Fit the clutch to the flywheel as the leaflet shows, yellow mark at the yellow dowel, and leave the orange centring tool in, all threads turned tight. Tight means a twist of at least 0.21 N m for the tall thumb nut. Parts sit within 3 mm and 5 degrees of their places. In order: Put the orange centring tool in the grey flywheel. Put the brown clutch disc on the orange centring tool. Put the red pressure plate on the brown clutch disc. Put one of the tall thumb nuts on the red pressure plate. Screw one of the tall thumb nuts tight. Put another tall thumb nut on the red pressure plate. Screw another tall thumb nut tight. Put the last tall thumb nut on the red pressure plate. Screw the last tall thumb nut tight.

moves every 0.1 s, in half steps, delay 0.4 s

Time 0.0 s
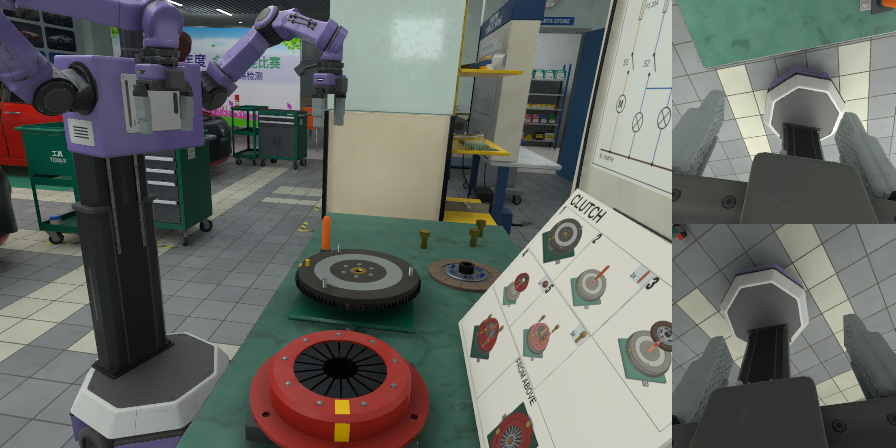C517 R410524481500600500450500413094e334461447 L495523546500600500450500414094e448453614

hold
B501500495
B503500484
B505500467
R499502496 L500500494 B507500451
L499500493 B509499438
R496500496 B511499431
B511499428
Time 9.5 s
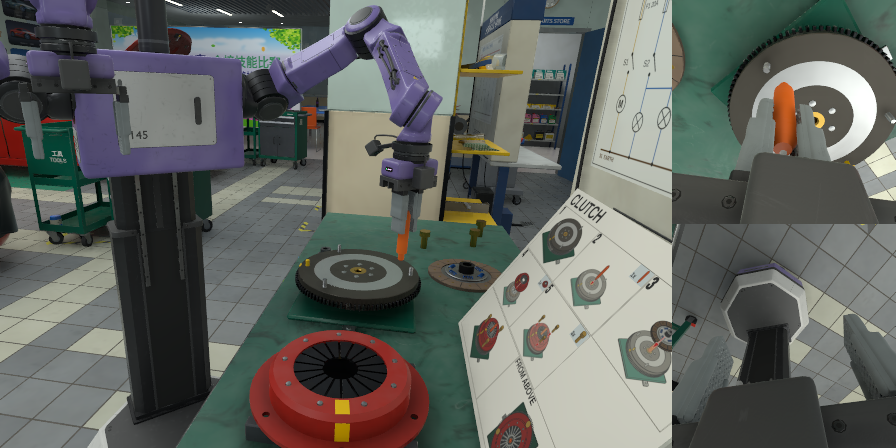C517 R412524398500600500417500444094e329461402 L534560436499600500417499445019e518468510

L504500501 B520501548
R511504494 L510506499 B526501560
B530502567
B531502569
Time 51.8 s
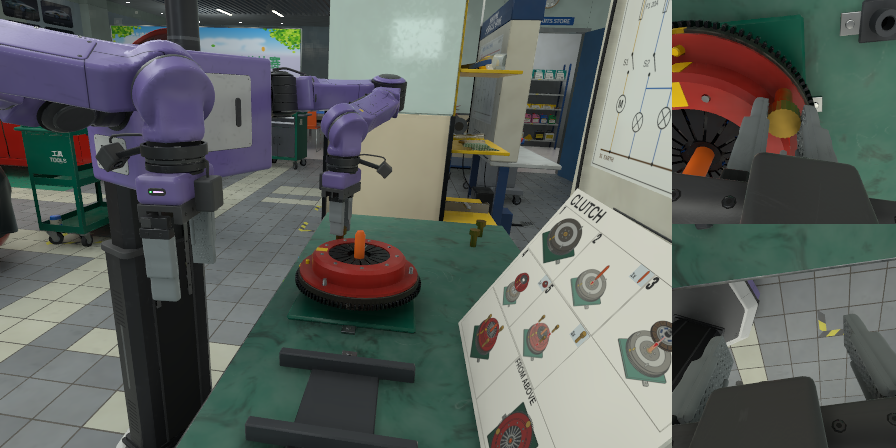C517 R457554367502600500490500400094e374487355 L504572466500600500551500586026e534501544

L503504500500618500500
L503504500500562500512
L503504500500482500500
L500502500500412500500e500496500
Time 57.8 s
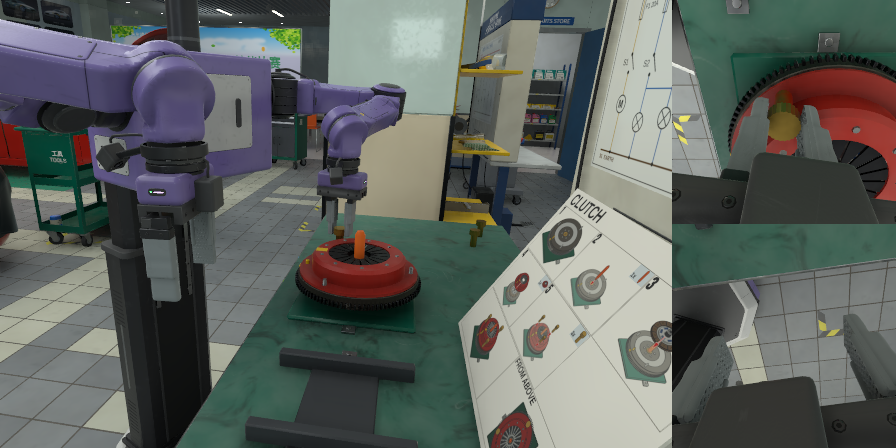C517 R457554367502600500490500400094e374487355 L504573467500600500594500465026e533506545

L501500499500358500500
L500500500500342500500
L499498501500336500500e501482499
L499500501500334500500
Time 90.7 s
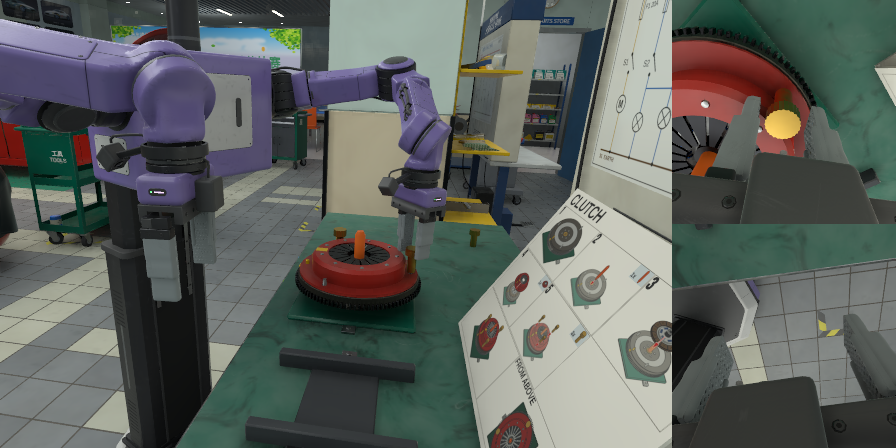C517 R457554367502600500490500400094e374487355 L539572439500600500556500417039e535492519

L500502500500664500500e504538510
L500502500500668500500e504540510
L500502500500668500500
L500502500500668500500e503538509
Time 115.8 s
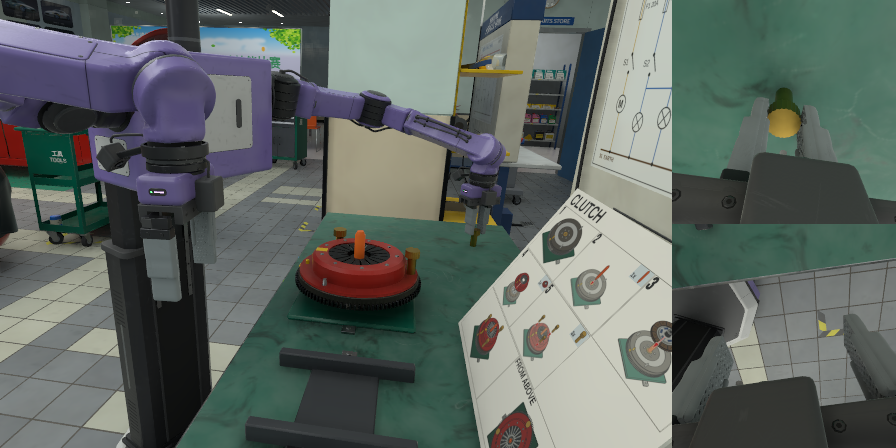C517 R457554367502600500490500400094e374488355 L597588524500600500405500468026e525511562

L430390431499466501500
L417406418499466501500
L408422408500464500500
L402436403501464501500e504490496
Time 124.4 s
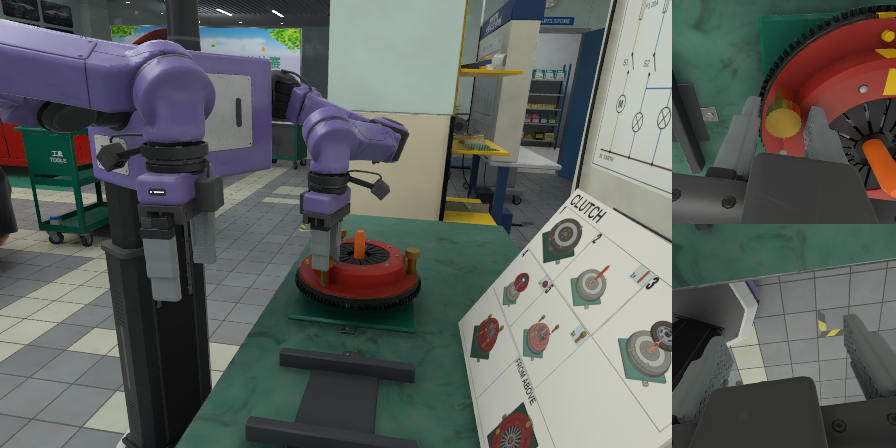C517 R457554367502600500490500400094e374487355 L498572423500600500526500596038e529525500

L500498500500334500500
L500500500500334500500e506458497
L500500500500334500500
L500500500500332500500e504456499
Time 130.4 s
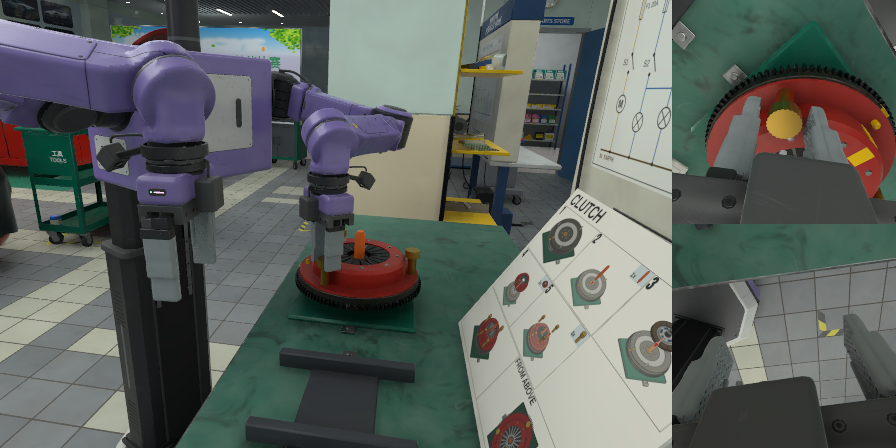C517 R457554367502600500490500400094e374487355 L498572423500600500441500581038e531518500

L501500501500334500500
L501500501499332501500e500458494
L501500501500332500500e500454497
L500500500500332500500e499458496
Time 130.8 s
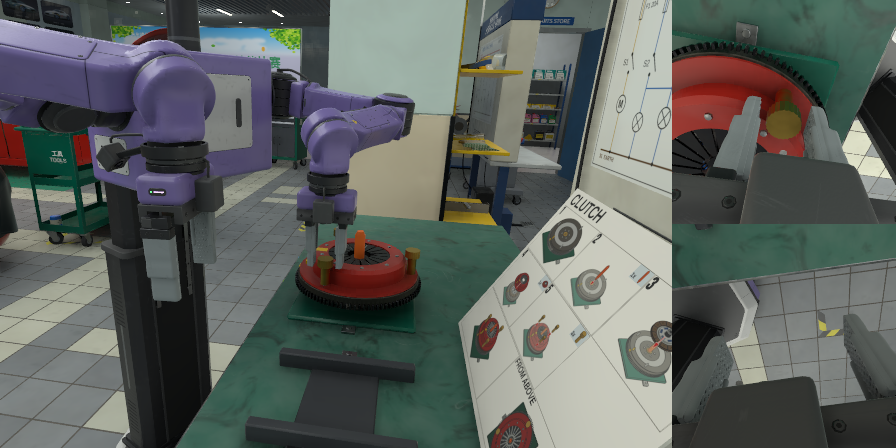C517 R457554367502600500490500400094e374487355 L498572423500600500400500504038e532512499

L500498500500332500500
L500500500500340500500e494454491
L500500500500382500500
L500500500500440500484
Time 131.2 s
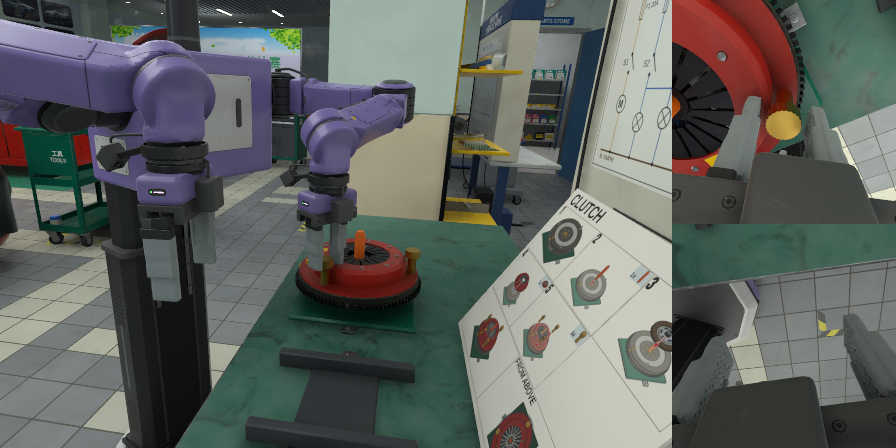C517 R457554367502600500490500400094e374487355 L498572423500600500434500425038e532505498

L500500500500520500500e503506506
L500498500499588501500e506530509
L500498500499634501500
L500498500500656500494e507546510
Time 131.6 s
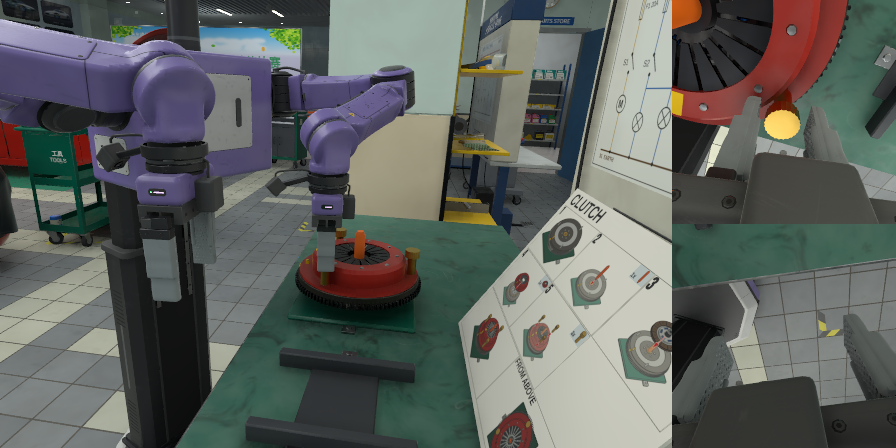C517 R457554367502600500490500400094e374487355 L498572423500600500506500400037e531497497

L500498500499664499500e504548510
L500498500500668500500e501554507
L500498500500668500500
L500498500499668501500e499550507
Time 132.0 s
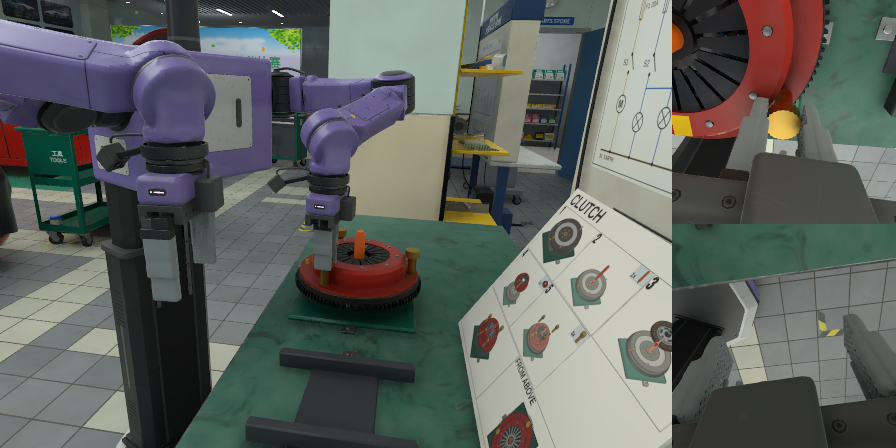C517 R457554367502600500490500400094e374487355 L498572423500600500465500406027e532500498

L500498500499668501500
L501498501500668500500e497548508
L501498501500668500500
L501498501500668500500e493548504
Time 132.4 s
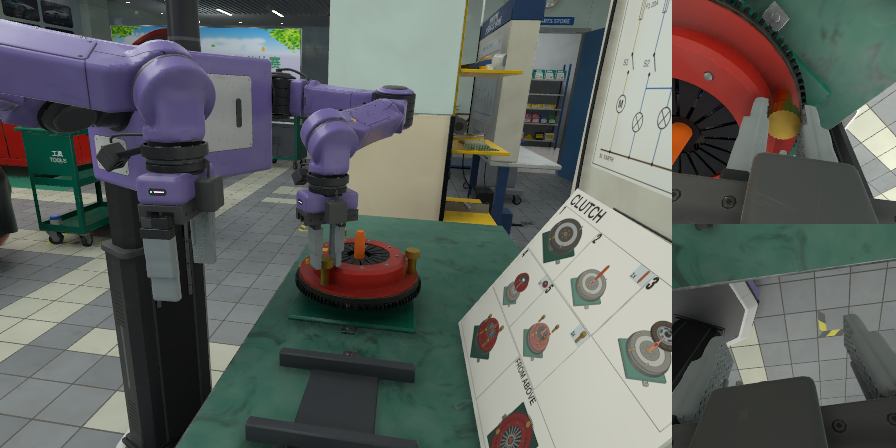C517 R457554367502600500490500400094e374487355 L498572423500600500405500468027e532507499

L501498501500668500500
L501498501500668500500e490550504
L503498500500668500500
L503498500500668500500e487546501
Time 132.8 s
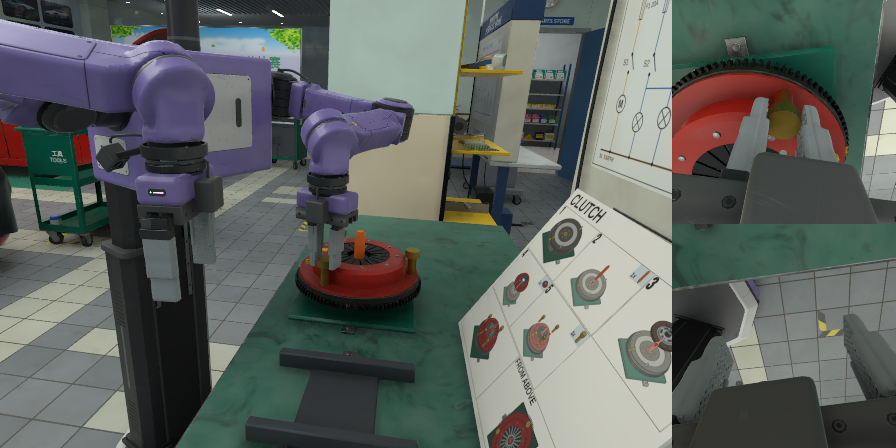C517 R457554367502600500490500400094e374487355 L497572423500600500416500554027e531514500

L503498500500668500500
L503498500500666500500e484546501
L503498500500666500500
L503498500500668500500e482548501
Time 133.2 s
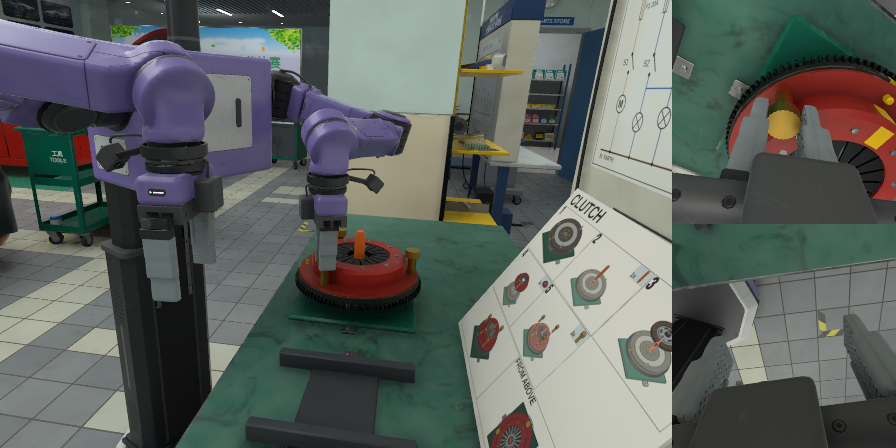C517 R457554367502600500490500400094e374487355 L497572423500600500490500599027e530521500

L503498500500668500500
L503498500500668500500e477548500
L501498499499668501500
L501500499499660501500e475546500
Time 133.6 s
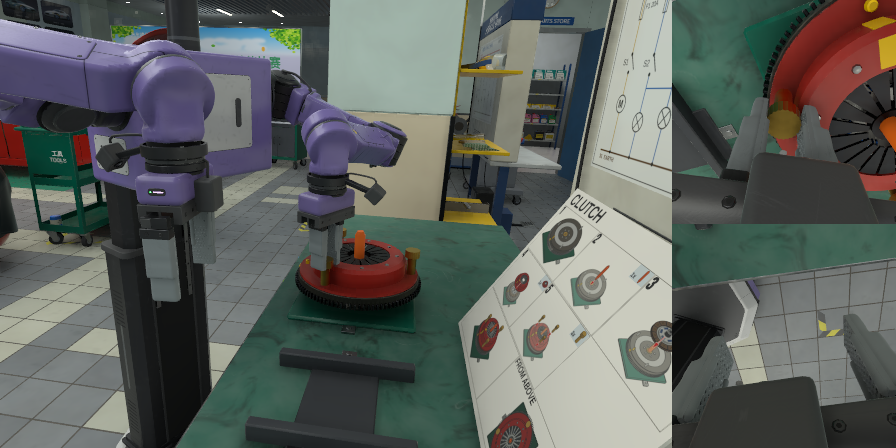C517 R457554367502600500490500400094e374487355 L497572423500600501563499578027e528528500

L501498499499618501500
L501498499499562501512
L501498499500480500500e503496500
L500500500500412500500
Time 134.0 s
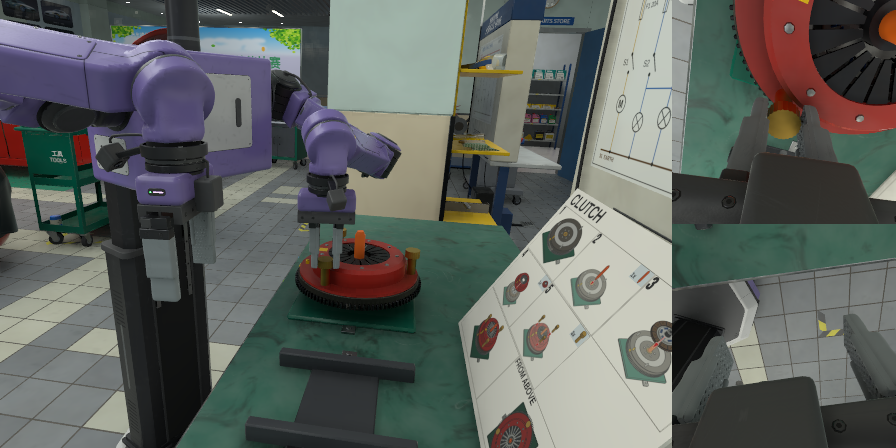C517 R457554367502600500490500400094e374487355 L498573423500600501600500499027e525535500

L499502501500364500500e520466503
L499500501500344500500e523460503
L499500501499336501500e520462503
L499500501500334500500
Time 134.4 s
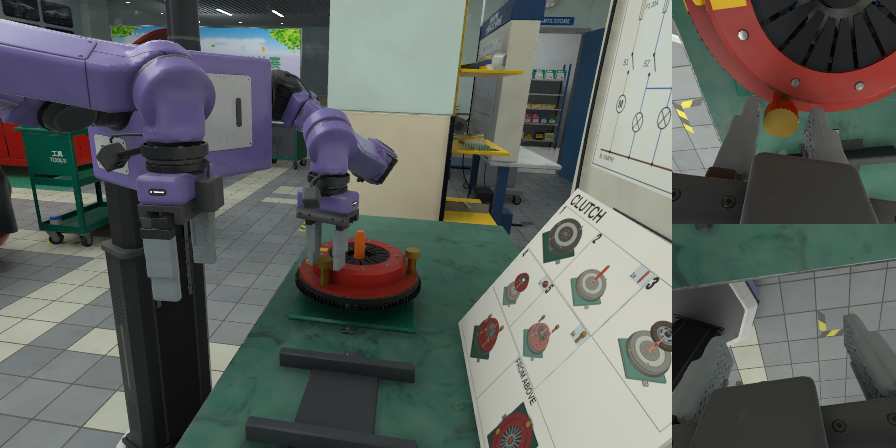C517 R457554367502600500490500400094e374487355 L498572423500600500592500461039e523538500

L500500500500332500500e518456502
L500500500500332500500
L500500500500332500500e514460500
L500498500500332500500
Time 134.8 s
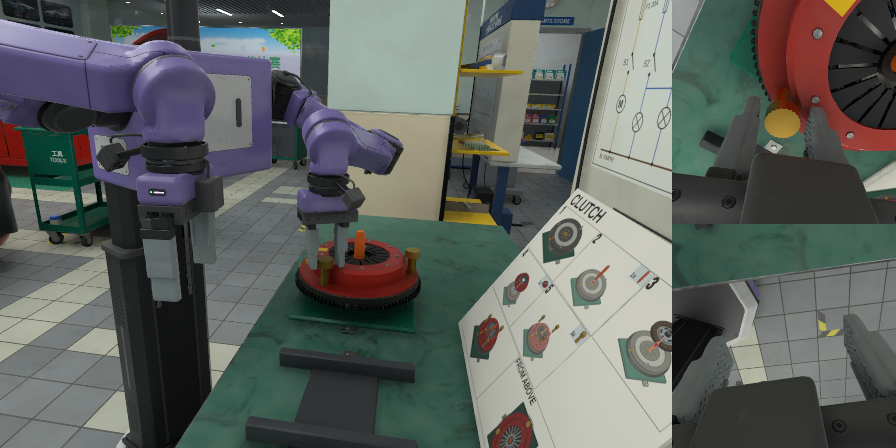C517 R457554367502600500490500400094e374487355 L498572423500600500592500540039e526533500

L500498500500332500500e513460502
L500498500500332500500e511460500
L500500500500334500500
L500500500500334500500e510458502
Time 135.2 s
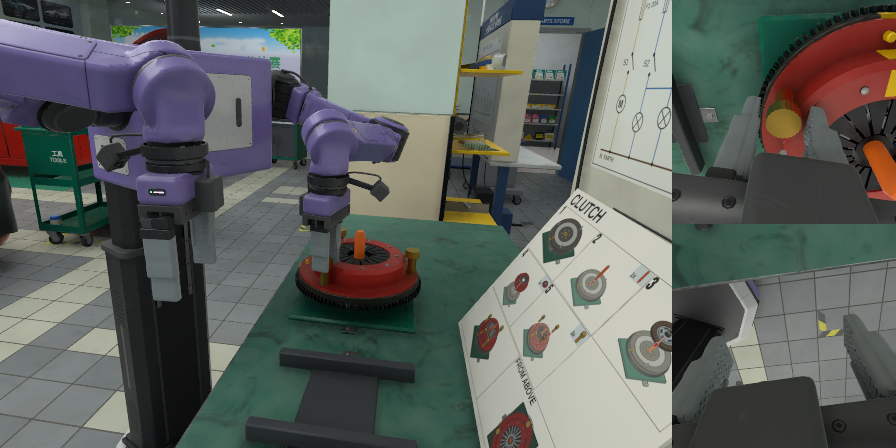C517 R457554367502600500490500400094e374487355 L498573423500600500526500596039e529525500

L500500500500334500500e507460499
L500498500500332500500
L500500500500332500500e504458496
L500498500500332500500
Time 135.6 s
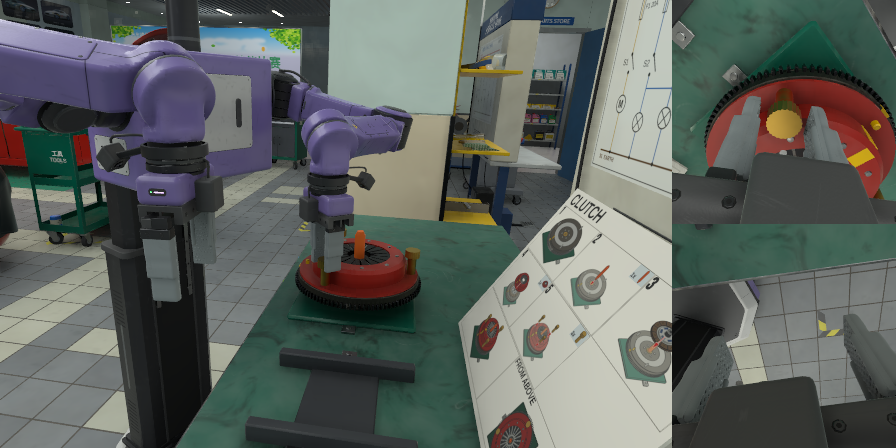C517 R457554367502600500490500400094e374487355 L498572423500600500441500581039e531519500

L501500501500332500500e503456497
L501498501500332500500e501454496
L501500501500332500500e500458497
L500498500500332500500
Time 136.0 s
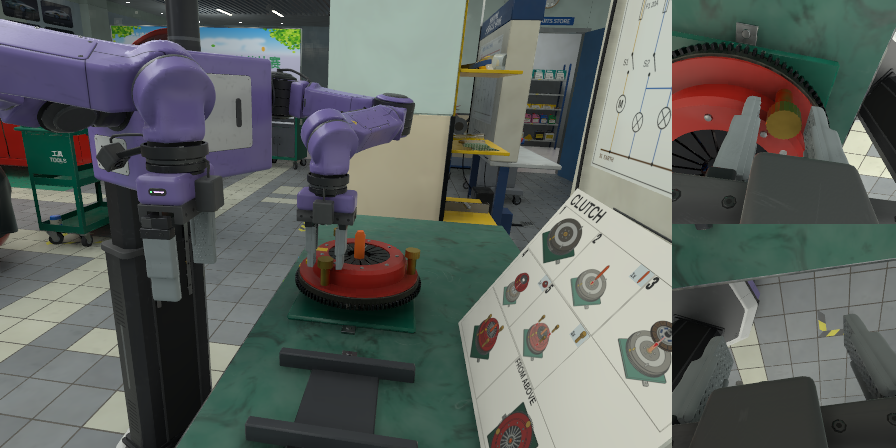C517 R457554367502600500490500400094e374487355 L498573423500600500400500505039e532512499

L500500500500332500500e497456494
L500500500500342500500
L500500500500382500500
hold
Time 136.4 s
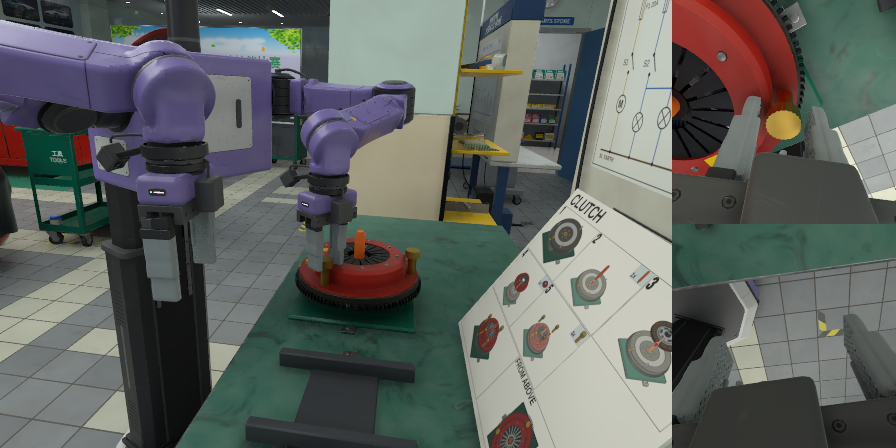C517 R457554367502600500490500400094e374488355 L498572423500600500434500425039e532505498

hold
hold
hold
hold
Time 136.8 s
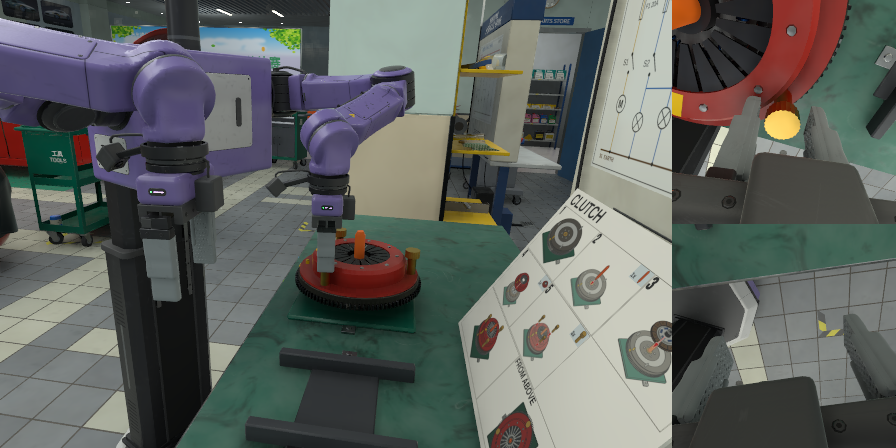C517 R457554367502600500490500400094e374487355 L498573423500600500506500400039e531498497

L500500500499550499484e504518507
L500500500500600500500e506534509
L500500500499640501500e507550510
L500500500500658500500e507550513
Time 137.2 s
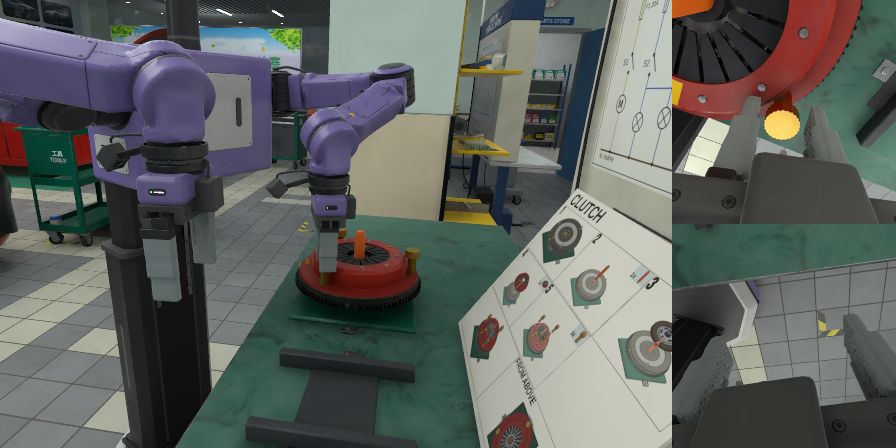C517 R457554367502600500490500400094e374487355 L498572423500600500514500401039e531496497

L500500500500664500494e504550510
L500500500500668500500
L500500500500668500500e501550510
L500500500500668500500
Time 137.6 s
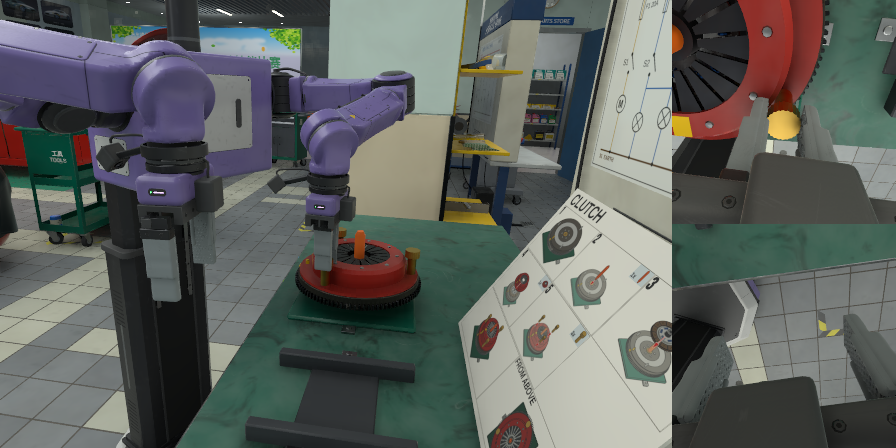C517 R457554367502600500490500400094e374487355 L498572423500600500465500406027e531500498

L501500501500668500500e498550510
L501500501500668500500
L501500501500668500500e496546507
L501500501500668500500e493548504
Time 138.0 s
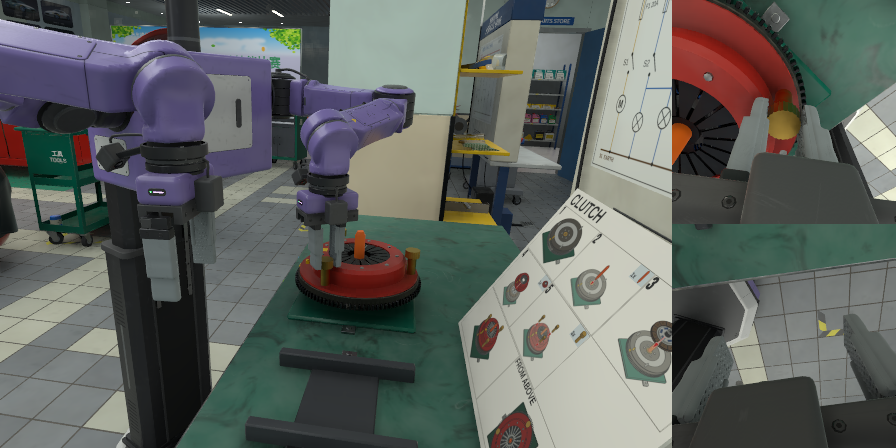C517 R457554367502600500490500400094e374487355 L498573423500600500405500468027e532507499

L501500501500668500500
L501500501500668500500e491546506
L503500500500668500500e489546503
L503500500500668500500e487548501
